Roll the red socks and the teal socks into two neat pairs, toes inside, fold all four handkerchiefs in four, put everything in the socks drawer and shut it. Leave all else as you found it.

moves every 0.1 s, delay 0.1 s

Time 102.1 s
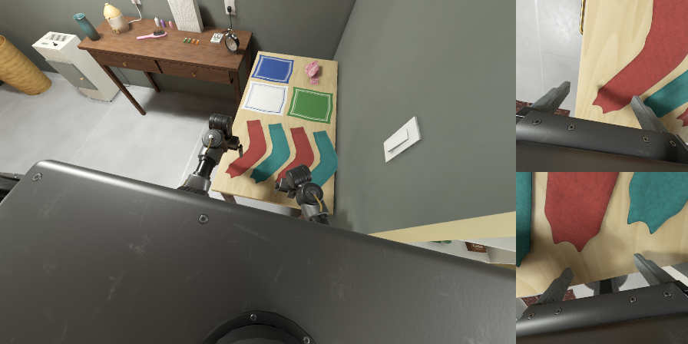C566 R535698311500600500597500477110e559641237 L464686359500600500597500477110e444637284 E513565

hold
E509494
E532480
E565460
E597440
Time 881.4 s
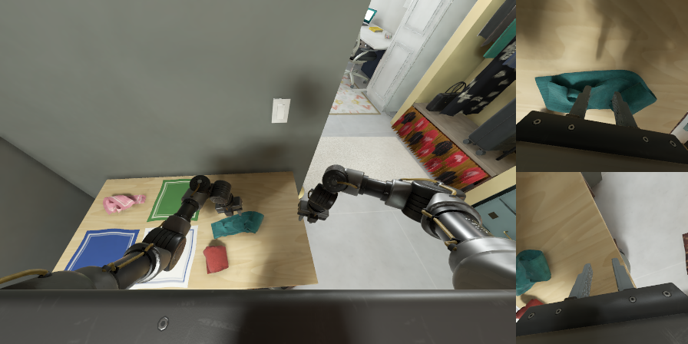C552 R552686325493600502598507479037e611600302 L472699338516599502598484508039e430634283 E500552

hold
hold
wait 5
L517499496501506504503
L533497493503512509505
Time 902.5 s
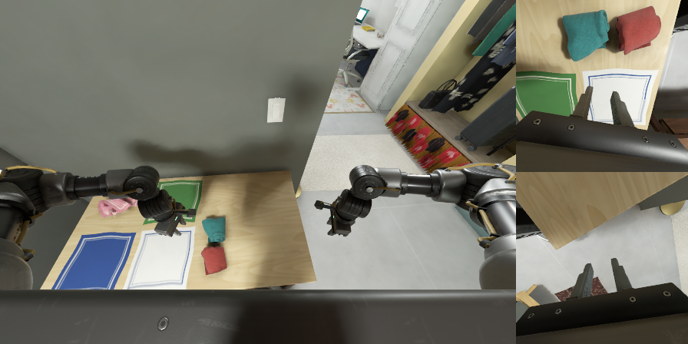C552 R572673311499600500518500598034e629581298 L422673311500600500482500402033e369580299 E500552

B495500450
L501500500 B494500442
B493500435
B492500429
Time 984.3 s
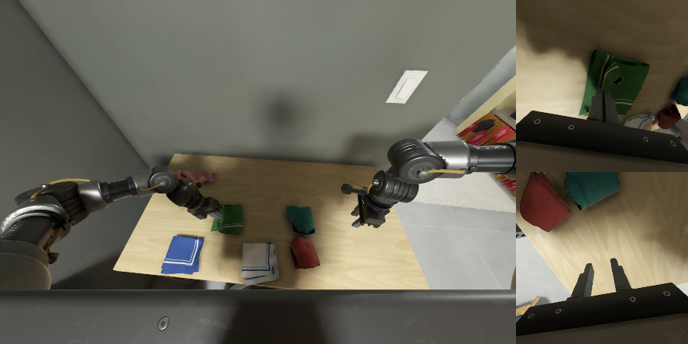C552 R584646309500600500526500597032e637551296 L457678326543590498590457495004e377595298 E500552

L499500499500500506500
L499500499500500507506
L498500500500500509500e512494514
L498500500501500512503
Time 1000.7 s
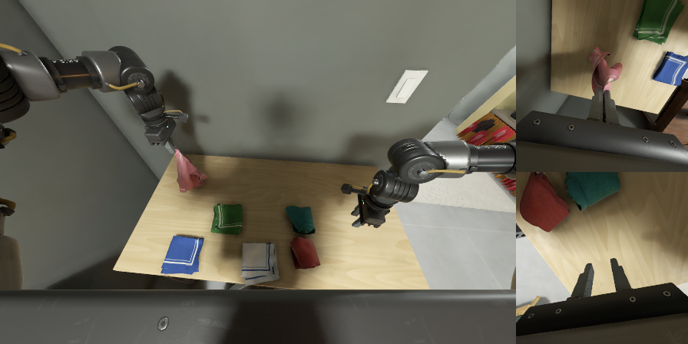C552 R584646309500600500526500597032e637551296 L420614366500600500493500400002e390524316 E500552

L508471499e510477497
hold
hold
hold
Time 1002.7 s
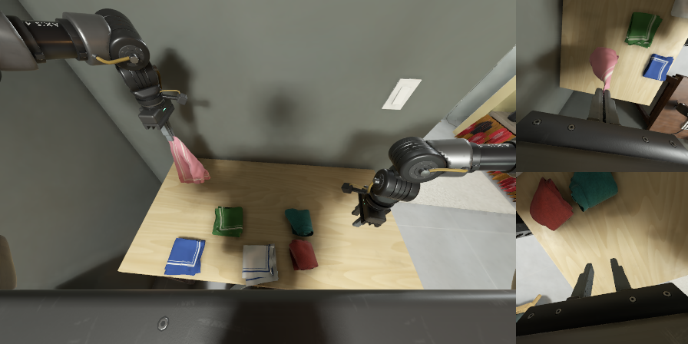C552 R584644309500600500526500597032e637549296 L424602366500600500492500400002e393516314 E500552

R500480500e500480500 L500480500e500480500
R500481500e500481501 L500481500e500481500
R500481500e500481500 L499480500e500481500
R500481500e500481500 L499480500e500481500
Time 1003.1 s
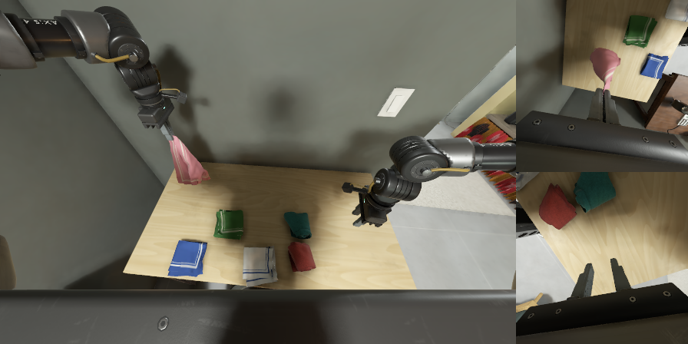C552 R584644309500600500526500597032e637549296 L424602366500600500492500400002e393516314 E500552

R500481500e500481500 L500481500e500481501
R500480500e500480501 L500480500e500480501
R500479500e500479501 L500479500e500479500
R500482500e499481501 L500482500e500481500
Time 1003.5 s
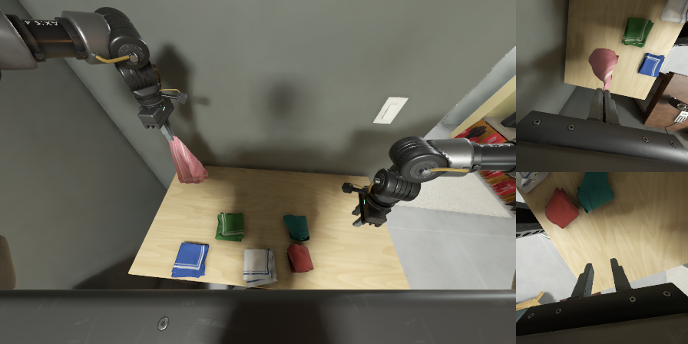C552 R584644309500600500526500597032e637549296 L423602366500600500491500400002e393516314 E500552

R500489500e499487501 L500489499e500486501
R500496500 Le499493501
hold
hold
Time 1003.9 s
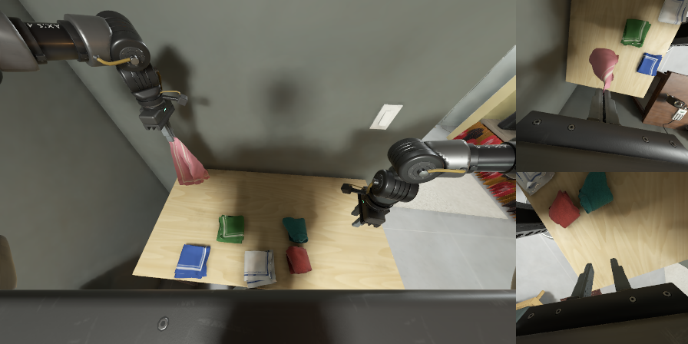C552 R584646309500600500526500597032e637551297 L424603366500600500491500400002e393518315 E500552

hold
hold
hold
hold
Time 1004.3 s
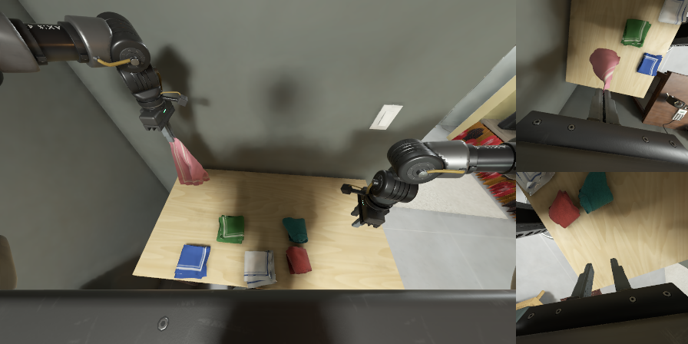C552 R584646309500600500526500597032e637551296 L423604366500600500491500400002e393518315 E500552

hold
hold
hold
hold
hold
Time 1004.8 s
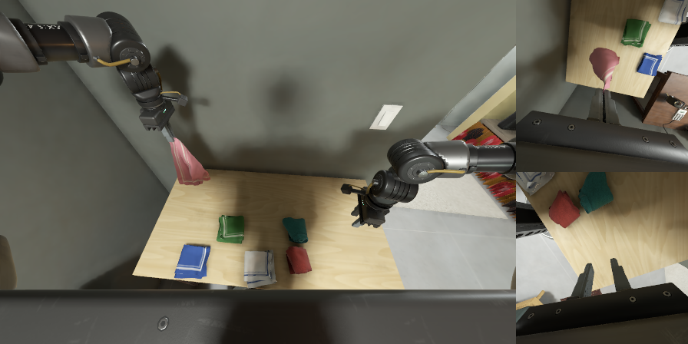C552 R584646309500600500526500597032e637551296 L423604366500600500492500400002e393518315 E500552

hold
hold
hold
hold
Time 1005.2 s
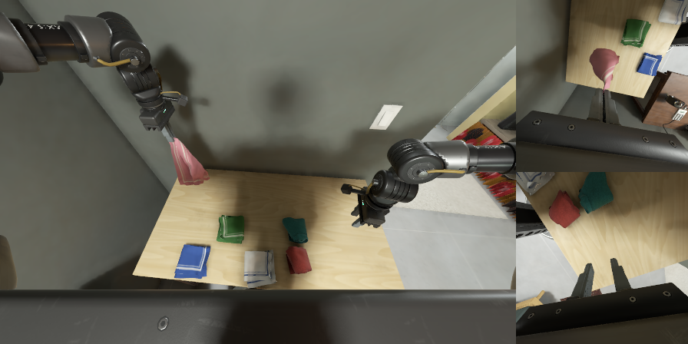C552 R584646309500600500526500597032e637551296 L424604366500600500491500400002e393518315 E500552

hold
hold
hold
L516500488
L533500476
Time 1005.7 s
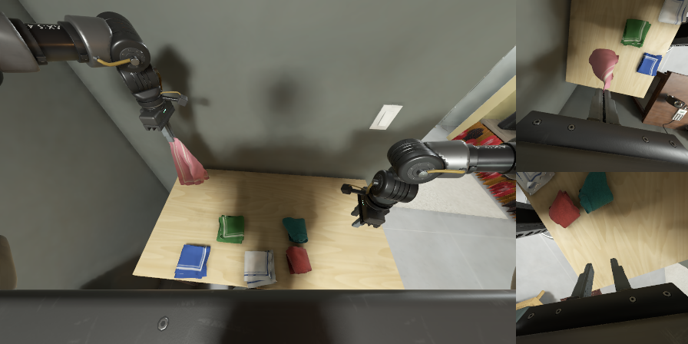C552 R584646309500600500526500597032e637551296 L426604364500600500492500400002e393518314 E500552

L541499470e509491501
L541499470e514487501
L541499470e516488502
L541499470e516493504
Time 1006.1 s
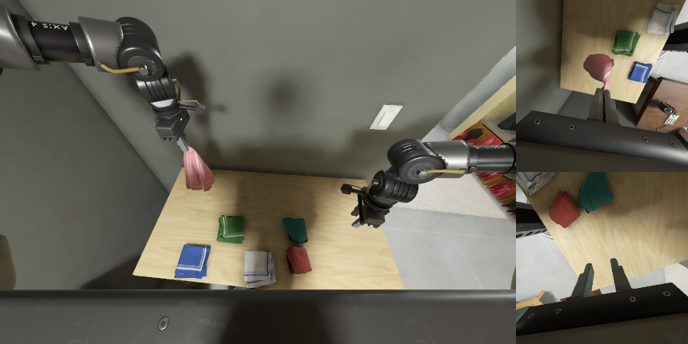C552 R584646309500600500526500597032e637551297 L443604352500600501492500400002e397514315 E500552

L540499471
L539500471
L540500470
L540500470
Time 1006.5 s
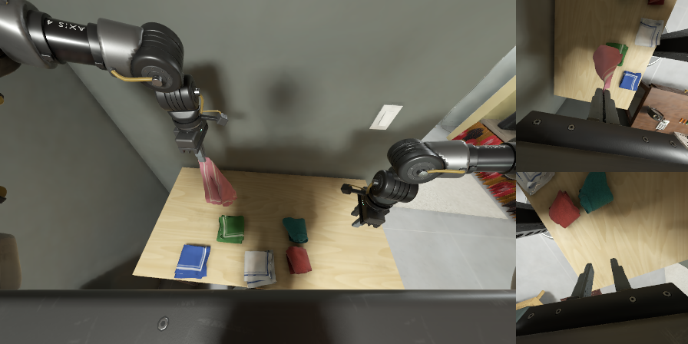C552 R584646309500600500526500597032e637551296 L460603339500600501492501400002e406512318 E500552

L540500470
L537500473
L524500482
hold
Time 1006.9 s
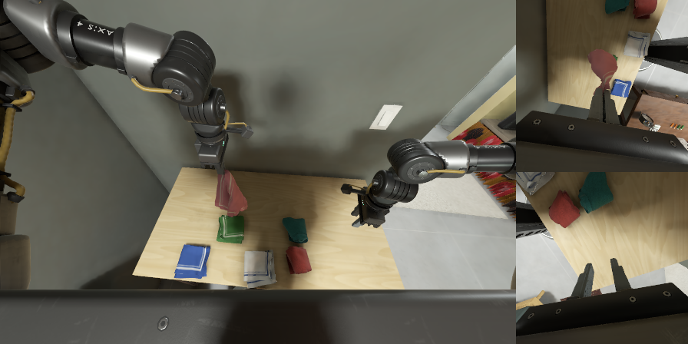C552 R584646309500600500526500597032e637551296 L473603329500600500491500400002e415512320 E500552

hold
hold
hold
hold
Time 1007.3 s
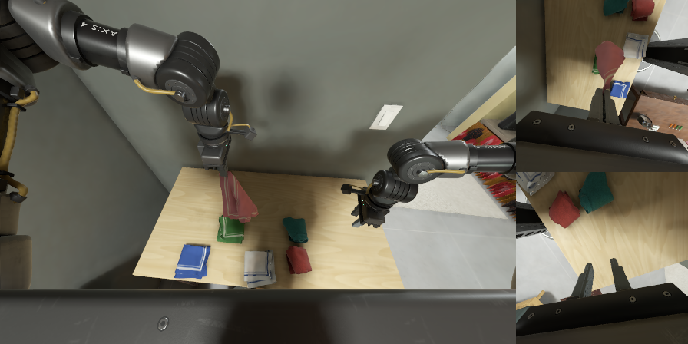C552 R584646309500600500526500597032e638551296 L474604328500600500492500400002e417512321 E500552

hold
L500500500
hold
hold
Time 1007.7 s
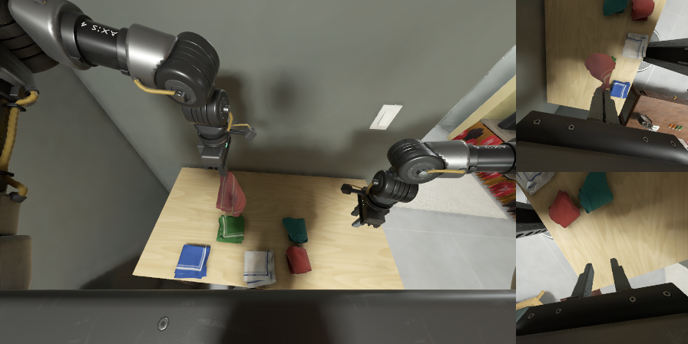C552 R584646309500600500526500597032e637551296 L474604329500600500491500400002e417512321 E500552

hold
hold
hold
B500500504
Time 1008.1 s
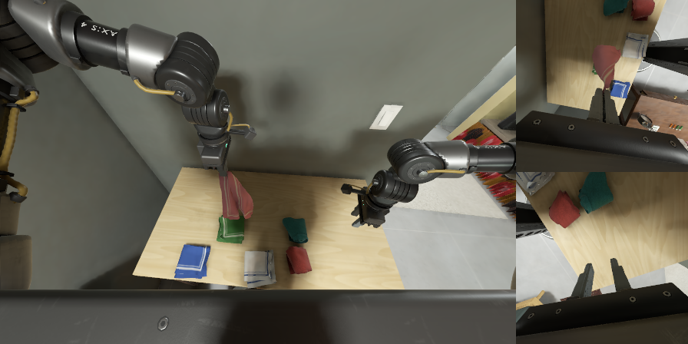C552 R584646309500600500526500597032e637551296 L474604329500600500491500400002e417512321 E500552

B499500512
B497500522
R498499500 B496500532
B496500541
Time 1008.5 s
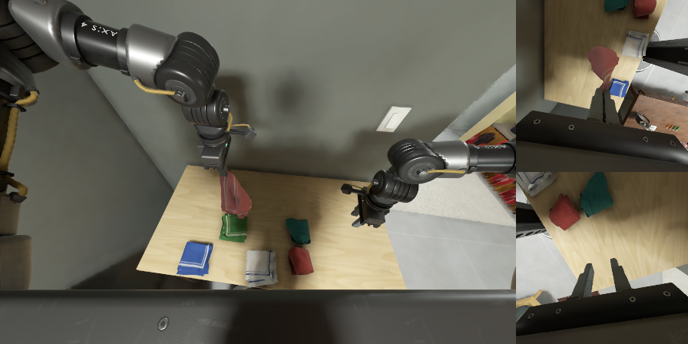C552 R584646309500600500526500597032e637551296 L474604329500600500491500400002e416512321 E500552

B495500550
L498500500 B494500558
R499500500 B493500564
B493500569
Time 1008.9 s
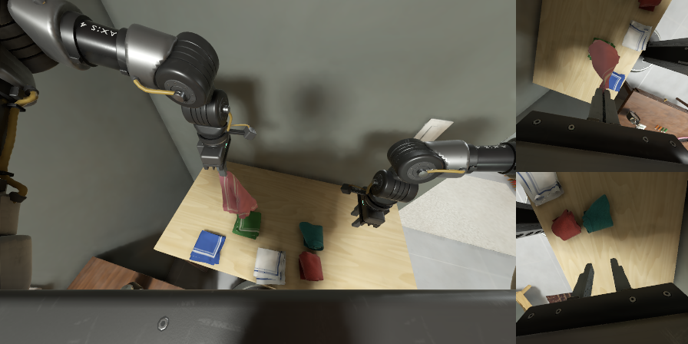C552 R584646309500600500526500597032e637551296 L473604329500600500491500400002e416512320 E500552

R499499500 B492499573
B492499577
B492499580
B492499580
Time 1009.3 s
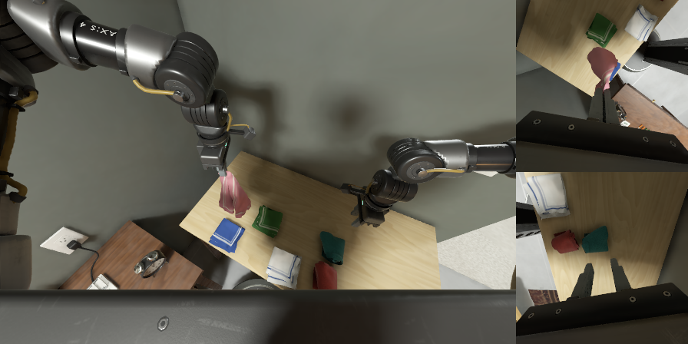C552 R584646309500600500526500597032e637551297 L473604329500600500491500400002e416512321 E500552

B491499579
B491499577
B492499574
B493499568
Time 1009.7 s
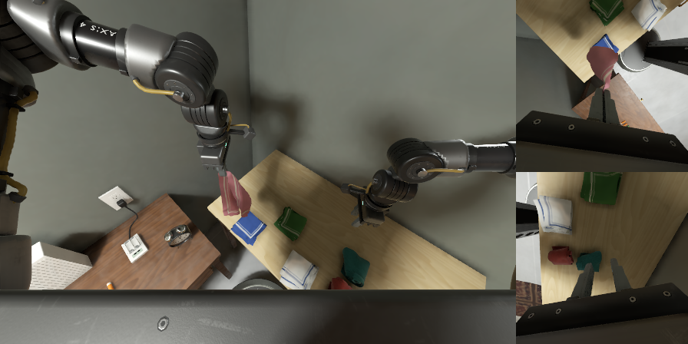C552 R584646309500600500526500597032e637551297 L474604329500600500491500400002e417512321 E500552

B494500563
B494500557
B495500550
R501500499 B496500542
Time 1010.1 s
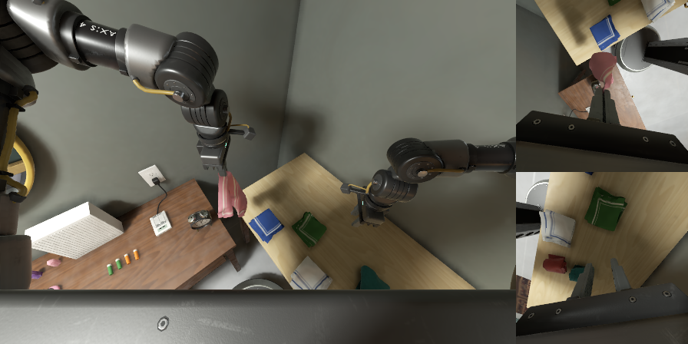C552 R584646309500600500526500597032e637551296 L474604329500600500491500400002e417512320 E500552

B496500533
L501500500 B497500523
R501500499 B499500513
R502500499 L502500500500500501500 B498500504
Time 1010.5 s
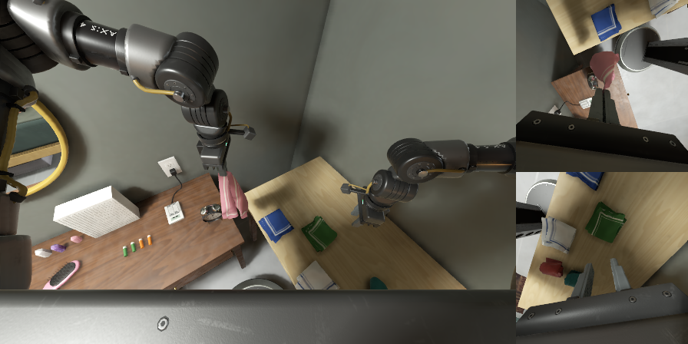C552 R584646309500600500526500597032e638551297 L474604329500600500491500400002e417512321 E500552

R502501500 L502500501 B490500500
B478500499
B466500499
B455500500
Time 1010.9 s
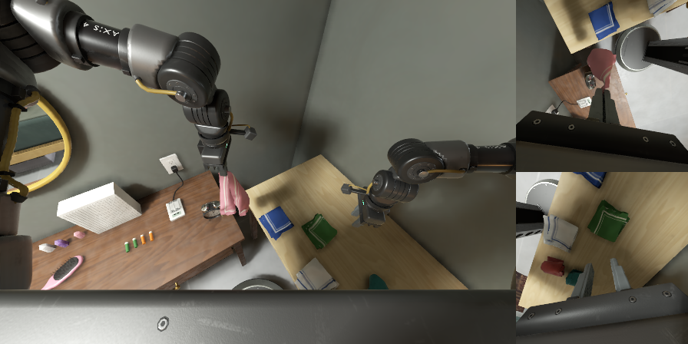C553 R584647308500600499526501597032e637551294 L474604328499600499491499400002e417512318 E500552

B447500500
R499498496 B441500500
B438500500
B437500500
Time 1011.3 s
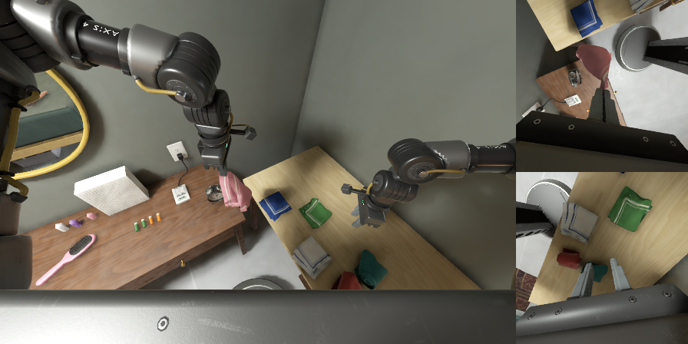C552 R584646309500600500526500597032e638551297 L474604329500600500491500400002e417512321 E500552

B441500500
B446500500
B454500500
B464500500
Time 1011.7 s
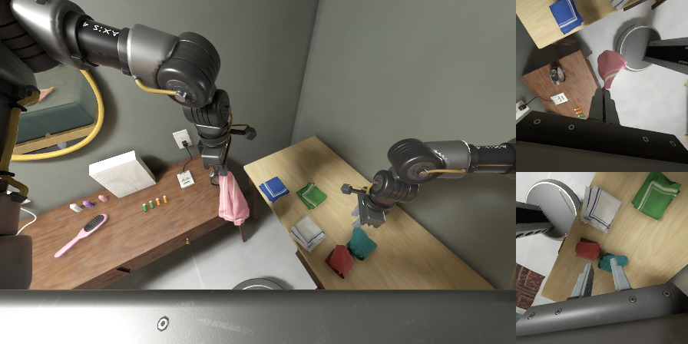C552 R584646309500600500526500597032e637551298 L474603329499600501491500400002e417512322 E500552

B477500500
B489500500
B497500497
B501500490
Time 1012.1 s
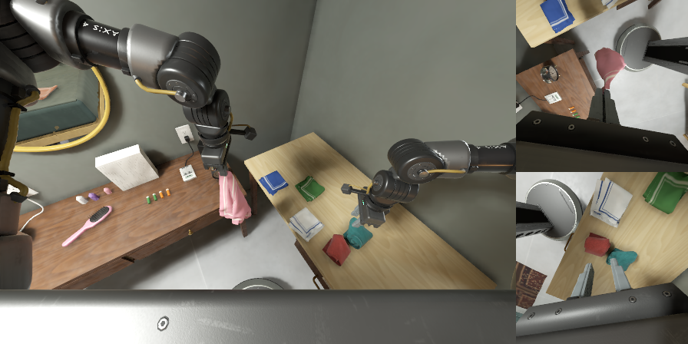C552 R584646309500600500526500597032e637551297 L474603329499600500491500400002e417512321 E500552

B501500480
L501499498 B500500471
B500500463
R502500497 B500500456
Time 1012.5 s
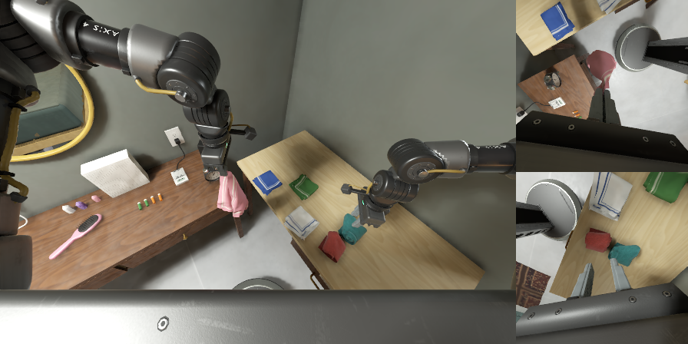C552 R584646309500600500526500597032e637551298 L474604329500600500491500400002e416512319 E500552

L502500500 B500500449
B500500443
B500500436
R501499499 B500500432
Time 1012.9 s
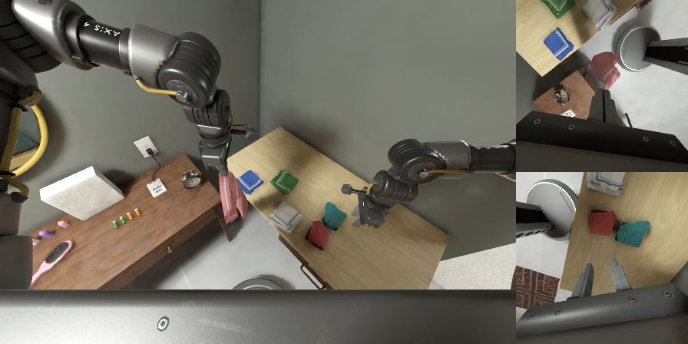C552 R585646308500600500526500597032e638551296 L474604329500600500491500400002e418512320 E500552

L501499498500501500500 B500500427
B500500424
R500500499500501500500 B500500420
B500500419
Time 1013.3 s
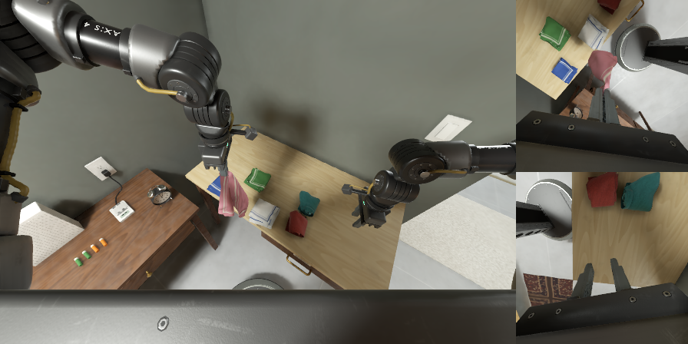C552 R585646309500600500526500596032e638551296 L474604329500600500491500400002e418512321 E500552

B500500420
B500500420
L500499499 B500500421
B500500422
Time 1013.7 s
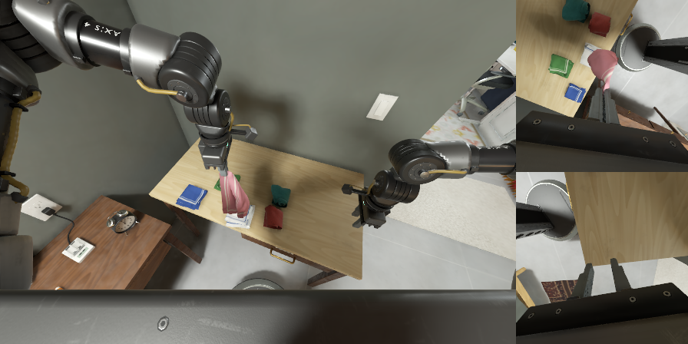C552 R585646308500600500527500596032e638551296 L474604329500600500491500400002e418512321 E500552

B500500426
B500500431
B500500435
B500500442
